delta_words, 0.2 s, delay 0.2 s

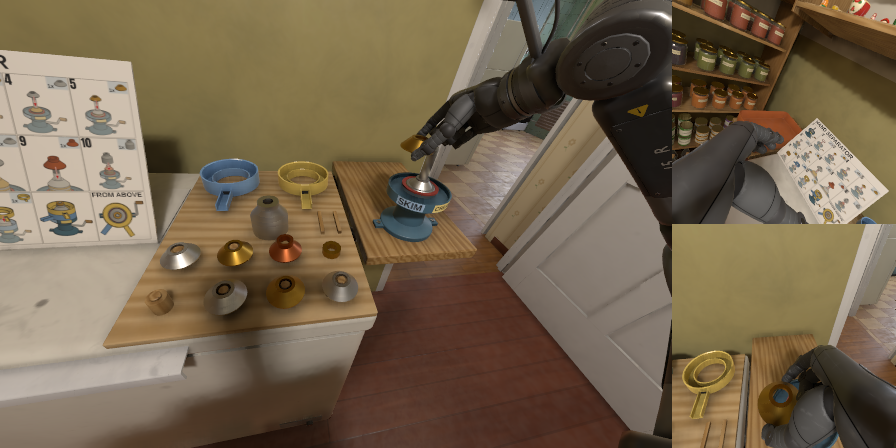R 157 131 386, -54 83 15, 26 -1 97, 36, tips 15 11 125, 15 79 126, 6 44 67, -10 41 59, -21 40 54. L -364 -94 -96, 6 46 88, 100 1 -8, 96, tips 15 12 123, 21 -106 124, 4 -106 125, -13 -107 122, -28 -104 102. Base. Head -20 24. Camera 330, 6 64 77, 100 -10 0

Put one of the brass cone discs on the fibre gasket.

R right 46 up 6 away 27 cw 6 close 15t500506500i500495500m500500500r500500500l501499501 L right 0 tipaway 0 B500500500
